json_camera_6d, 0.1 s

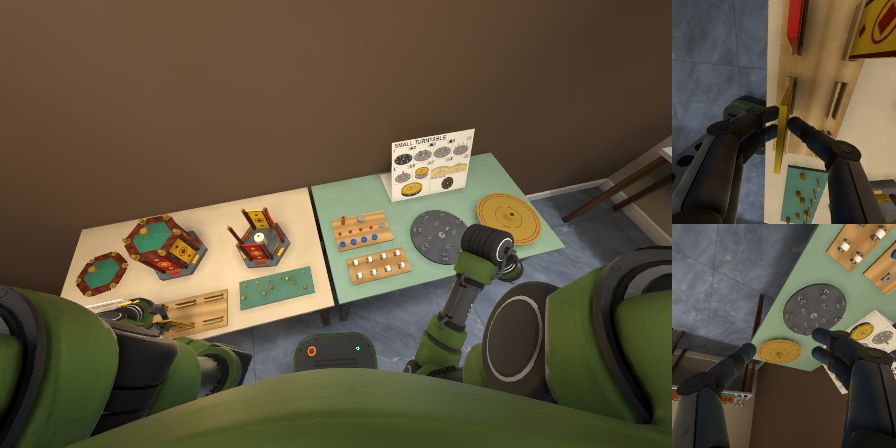R 437 122 695, 28 17 94, -75 -57 33, 61, tips 0 -40 145, 12 38 147, -12 38 147. L -593 344 823, 3 59 81, -23 -79 58, 6, tips 0 12 146, 12 -12 147, -12 -10 147. Base. Head -3 60. Camera 1823, 0 -50 -87
{"right": {"position": [0.437, 0.122, 0.695], "rotation": [-0.600, 0.799, 0.031, -0.749, -0.575, 0.329], "gripper": 0.061, "thumb": [0.000, -0.040, 0.145], "index": [0.012, 0.038, 0.147], "middle": [-0.012, 0.038, 0.147]}, "left": {"position": [-0.593, 0.344, 0.823], "rotation": [-0.974, 0.199, -0.112, -0.227, -0.785, 0.576], "gripper": 0.006, "thumb": [0.000, 0.012, 0.146], "index": [0.012, -0.012, 0.147], "middle": [-0.012, -0.010, 0.147]}, "base": [0.000, 0.000, 0.000], "head": [-0.054, 1.049]}

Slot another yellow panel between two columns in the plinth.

{"right": {"position": [0.437, 0.122, 0.695], "rotation": [-0.600, 0.799, 0.030, -0.749, -0.575, 0.329], "gripper": 0.061, "thumb": [0.000, -0.040, 0.145], "index": [0.012, 0.039, 0.147], "middle": [-0.012, 0.039, 0.147]}, "left": {"position": [-0.593, 0.345, 0.824], "rotation": [-0.973, 0.198, -0.115, -0.228, -0.787, 0.574], "gripper": 0.000, "thumb": [0.000, 0.009, 0.145], "index": [0.012, -0.007, 0.147], "middle": [-0.012, -0.006, 0.147]}, "base": [0.000, 0.000, 0.000], "head": [-0.054, 1.049]}
